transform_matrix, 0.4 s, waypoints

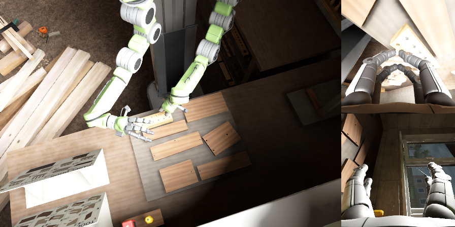R 517 -294 1121, 53 85 0, 0 0 100, 126, tips 18 -75 146, 18 74 147, -18 74 147, -18 -74 147. L 345 -179 916, -24 -25 -94, 71 -70 0, 3, tips 19 7 148, 18 -12 148, -18 -7 146, -18 5 146. Base. Camera 901 -286 2208, -37 9 -92, 29 96 -2
right matrix: -0.849 0.002 0.529 0.517 0.529 -0.001 0.849 -0.294 0.002 1.000 0.000 1.121; gripper: 0.126; thumb: 0.018 -0.075 0.146; index: 0.018 0.074 0.147; middle: -0.018 0.074 0.147; ring: -0.018 -0.074 0.147
left matrix: 0.658 0.715 -0.237 0.345 0.671 -0.699 -0.245 -0.179 -0.341 0.002 -0.940 0.916; gripper: 0.003; thumb: 0.019 0.007 0.148; index: 0.018 -0.012 0.148; middle: -0.018 -0.007 0.146; ring: -0.018 0.005 0.146
base: 0.000 0.000 0.000

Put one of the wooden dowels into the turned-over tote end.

right matrix: -0.849 0.002 0.529 0.517 0.529 -0.001 0.849 -0.294 0.003 1.000 0.000 1.121; index: 0.018 0.073 0.147; ring: -0.018 -0.073 0.147
left matrix: 0.528 0.828 -0.191 0.393 0.786 -0.561 -0.260 -0.151 -0.322 -0.013 -0.946 0.946; gripper: 0.000; thumb: 0.018 0.001 0.145; index: 0.018 -0.002 0.144; middle: -0.018 -0.003 0.145; ring: -0.018 0.001 0.145
